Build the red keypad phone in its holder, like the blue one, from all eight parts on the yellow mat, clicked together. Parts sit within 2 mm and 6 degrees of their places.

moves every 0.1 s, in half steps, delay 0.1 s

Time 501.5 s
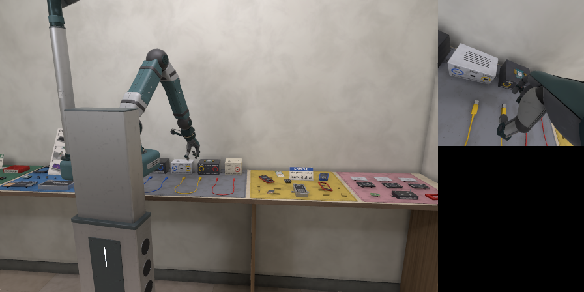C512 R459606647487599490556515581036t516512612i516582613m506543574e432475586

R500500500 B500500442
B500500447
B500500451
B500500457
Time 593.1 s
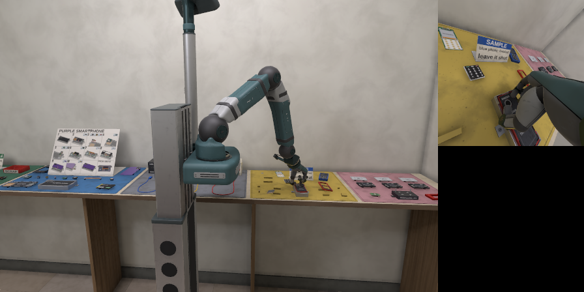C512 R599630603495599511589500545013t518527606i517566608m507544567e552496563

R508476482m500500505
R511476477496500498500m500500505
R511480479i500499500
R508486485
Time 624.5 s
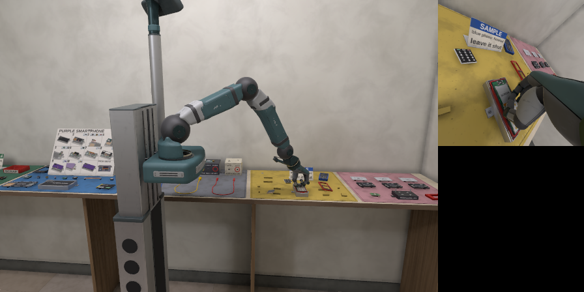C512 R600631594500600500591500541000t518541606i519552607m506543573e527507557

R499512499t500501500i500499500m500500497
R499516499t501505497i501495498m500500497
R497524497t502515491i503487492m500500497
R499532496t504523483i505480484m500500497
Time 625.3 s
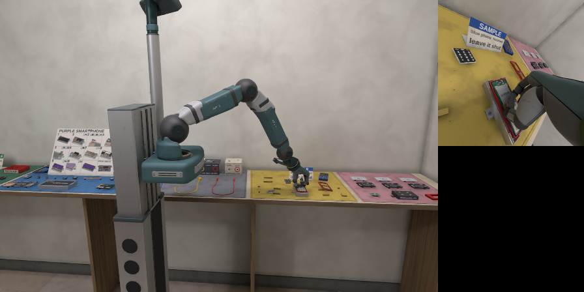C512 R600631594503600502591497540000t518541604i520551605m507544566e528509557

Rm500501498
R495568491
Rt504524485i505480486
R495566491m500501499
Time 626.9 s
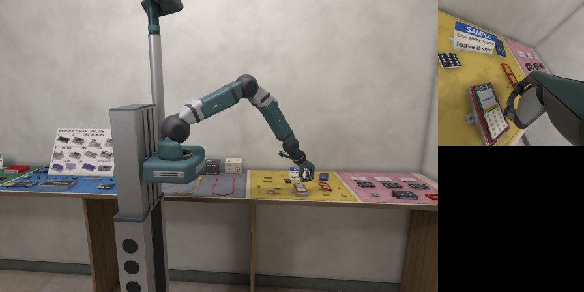C512 R606623591501600499591500541000t518542606i520551607m507545563e527504554

R500502503t503518486i504483487m500501498
Rt502514489i503487490m500501497
Rt502511491i503490492
R500500500t501508494i502493495m500501498
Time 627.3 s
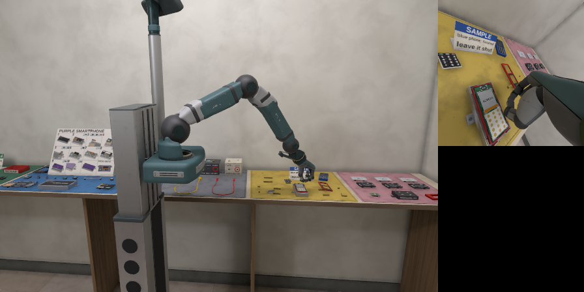C512 R606623592501600499591500541000t518542606i519551607m507546561e527504555

Rt500503497i501498498m500501498
R503496497t500499499i501502500m500500499
R510492493t500499499m500499503
R510492493m500498505
R506496497500500500500t500501499i500499499m500498507
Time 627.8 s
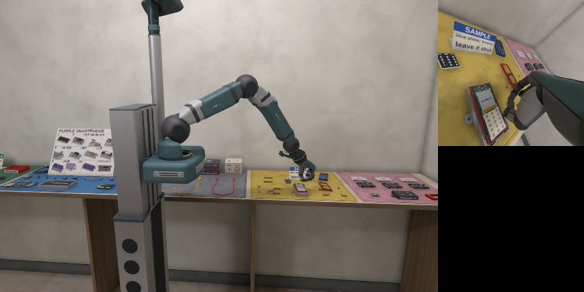C512 R607622591501600498591500540000t517540605i520553607m507546559e527504554

Rt502511493i502490493m500499505
Rt504520486i504482486
Rt504519485i505483486m500501498
Rt503515489i504487490m500500497
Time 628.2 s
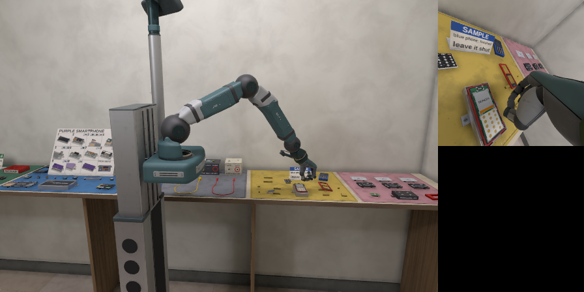C512 R608622591501600498592500540000t517541604i519551605m507544566e527504554

Rt502511492i503490493m500500497
Rt501507495i502494496m500500497
Rt501503498i502498499
Rt500498500i500502501m500501497
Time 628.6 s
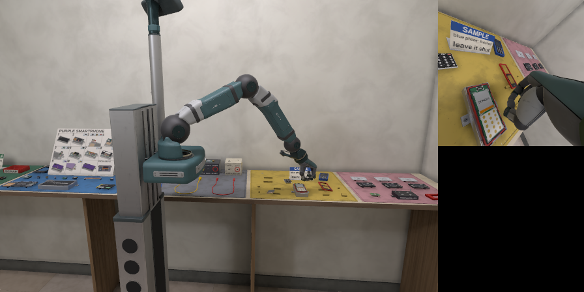C512 R608622591501600498592500540000t518541604i520551605m507545563e527504554

Rt500497501i497504503m500501500
R491506502i498503502m500500503
R480514507501500501500t501505497i501496497m500499505
R470522511t502516490i503485489m500499505
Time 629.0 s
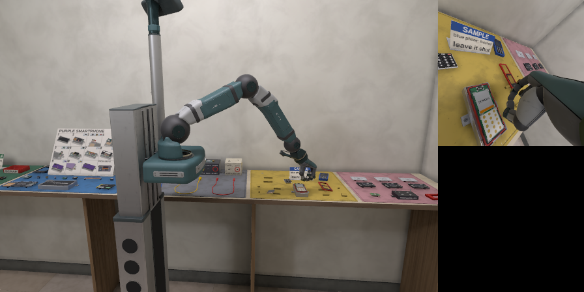C512 R607622591501600498592500540000t518539605i520554607m507545562e527504554

R465528512501498501500t500499502i499501502m499499511
R471530510t499497503i498503503
R480530507501500501500
R490524504t500499501m500500502
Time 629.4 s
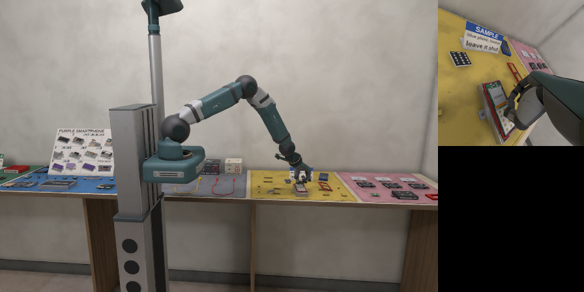C512 R601627593500600499591500541000t517540605i520553608m506544572e527505556

R497518503t502507494i502494494m500500498
R499514501t503517487i503485487m501500497
R500514500t504522482i504481482m500500497
R499518499t503518487i502484487m500500497
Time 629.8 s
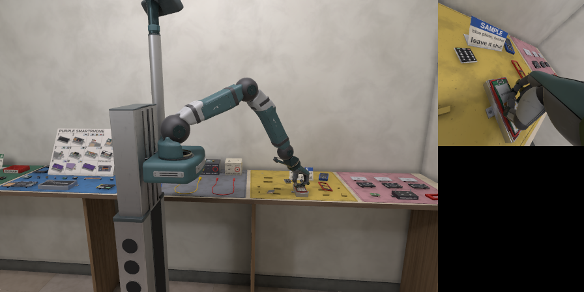C512 R600631594500600500591500541000t518541603i521552605m506544573e528508557

R500524497t503516490i503486491m500500497
R500534494t504520486i504482487m500500497
R502544493m500500497
R502554493i504481487m500500497
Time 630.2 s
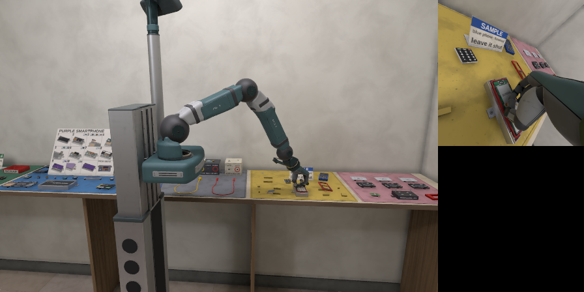C512 R600632594501600501591498541000t517541603i520552604m506544569e528509558

R500562492t504521486m500500497
R500566492m500500497
Rt504522487m500500497
R508508503499500501500i504481489
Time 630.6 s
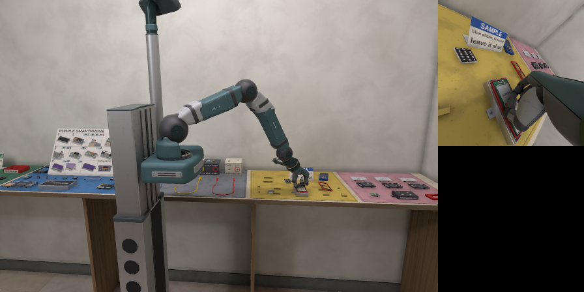C512 R600632594503600502591497541000t517540602i520551603m506544565e528510558

Rm500501498
Ri504480487
R499514493t505523484i505480485
Rt505523483i505479484
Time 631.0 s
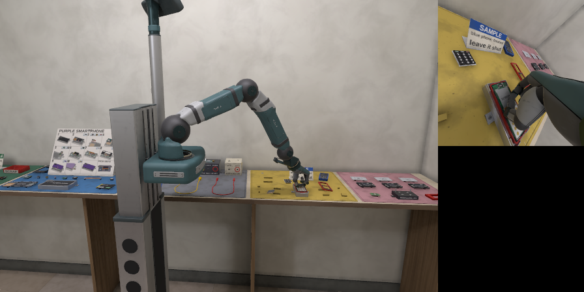C512 R601631596503600502591497541000t517541605i520551606m506545563e528509558

R500512494i505480484
R500510494
R500508494t505522482i505481483
hold
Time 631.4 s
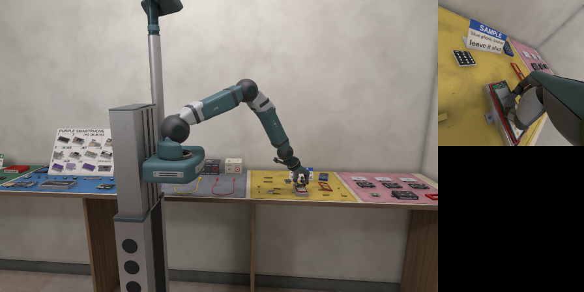C512 R601631596503600502591497541000t517541605i520551606m506545563e528509558

R499504496t505521482i505482483
hold
R500502497t504520483i505483484
Rt503516487i504486488m500501498
R502490496t503512490i504490491m500501497
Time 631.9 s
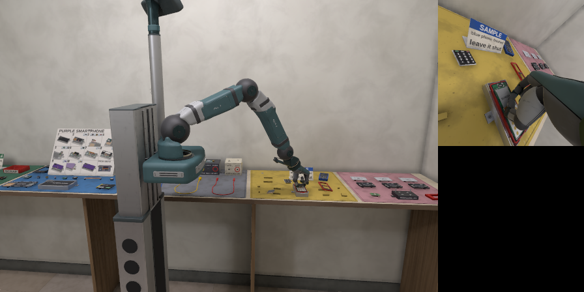C512 R601631595502600501591498541000t517541604i520551606m506545563e528508558

R506476495t502508493i503493494
R518464490499500501500t501504496i502497497m500501498
R528464480496502501500t501499499i501501500m500501498
R532470479496502501500t500496501i500505503m500501500
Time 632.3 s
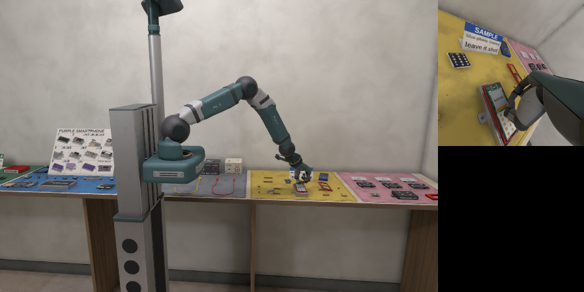C512 R603626594502600500591498541000t517541604i520551605m506546559e527506556

R525478483497500503500t500496501i499505503m500499503
R515488489497500503500t500498500i500502501m500498506
Rt502510494i502490493m500498507
Rt503521487i504481485m500499504
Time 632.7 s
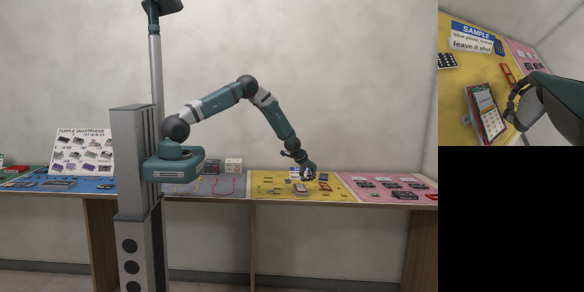C512 R608622591500600498592501540000t517537604i520555607m506545563e527505554

Rt504523485i505481484m500500501
Rt503519488i504484488m500500497
Rt503514491i504487491
R500500500t502510493i503490493
Rt501506496i502494496m500501497
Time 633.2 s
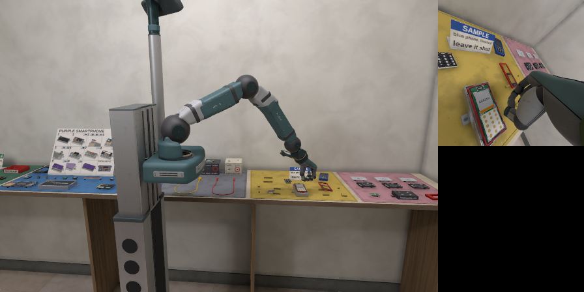C512 R608622591500600498592501540000t518542603i519552606m506544564e527505554

Rt501502498i502498498
Rt500497501i500502501m500501497
Rt499496501i498504502m500501499
R488496508499496499500t499494502i498504502m500500501
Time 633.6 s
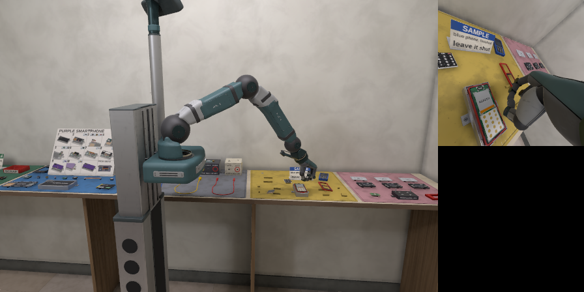C512 R608622591500600498592501540000t518542603i522552605m506545561e527505554

R472492523497488497500t500492502i499508502m500499505
R450486540495480494500t500490502i498511501m500499509
R435482550493476493500m500498511
R422480557493472493500i498505500
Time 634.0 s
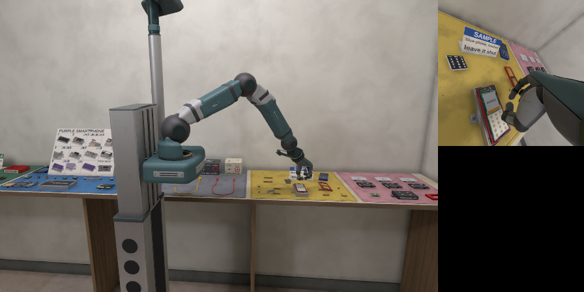C512 R604621593502600496589500545002t517534605i520559608m506545563e525502556

R415478561492468491500t500499500i499501500m500500506
R409476558493466490500m500500503
R407476555493466490500i500499500
R405476550493466490500t500501500
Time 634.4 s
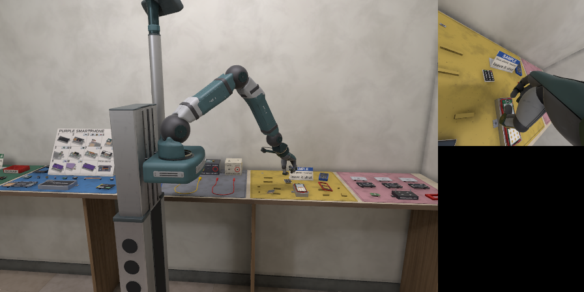C512 R586616606511599492576497565011t517529606i518565608m506544574e516494561

R404476549493466490500
R403476545493466490500
R402476540493466490500i500499500
R402476535493466490500
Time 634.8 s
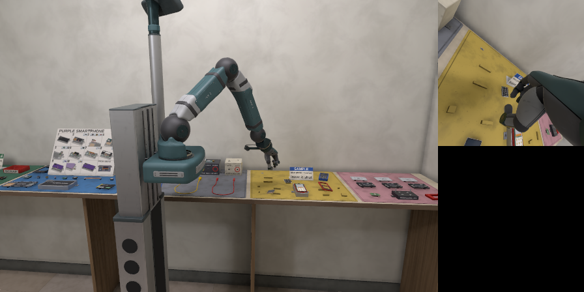C512 R567611615521597491558495582009t518530606i518565608m506543574e506486565

R401476530495466488500
R401476527495466488500
R401478522495466488500
R404478516495468488500
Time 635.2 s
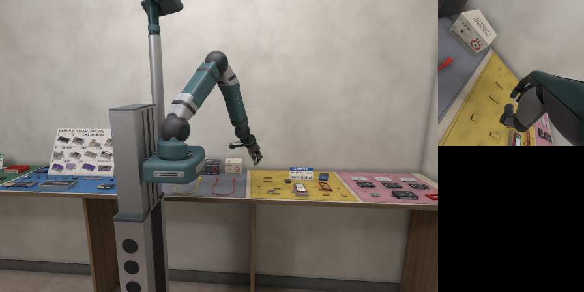C512 R548606621532594493536495593009t518530606i518564608m506543574e495479566

R406478512496468487500
R415478510496470487500
R423482507496474490500
R438486502498478491500
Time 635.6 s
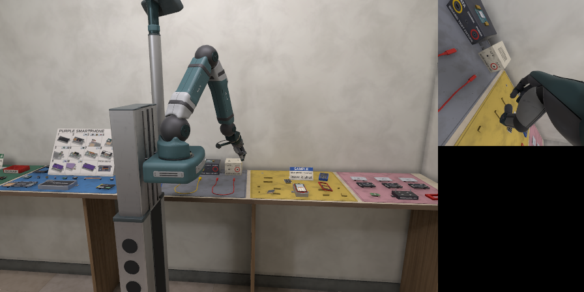C512 R532602624541591498516495599009t518530606i518564608m506543574e485474565

R452490500497484494500
R472492501499490496500
R486496502
hold
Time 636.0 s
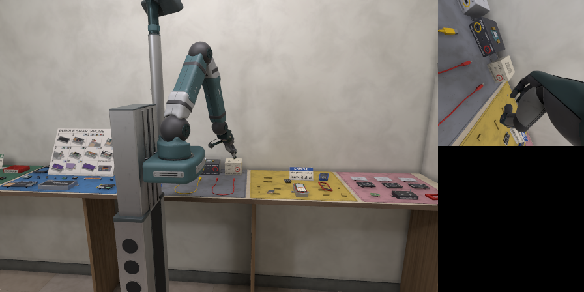C512 R520599624546589502502497600009t518530606i518564608m506543574e480471564

hold
hold
B502500500
B505500500
B511500500
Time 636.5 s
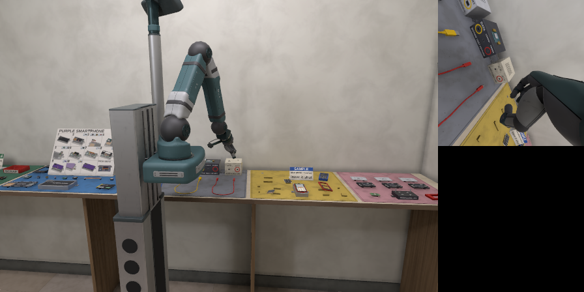C512 R520599625547588503500497600009t518530606i518564608m506543574e480471564

B517500500
B523500500
B527500500
B533500500
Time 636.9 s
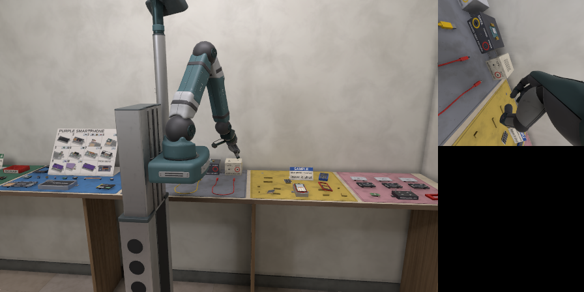C512 R524599624547588503500497600009t518530606i518564608m506543574e486471563

B538500500
B543500499
B547500499
B552500500
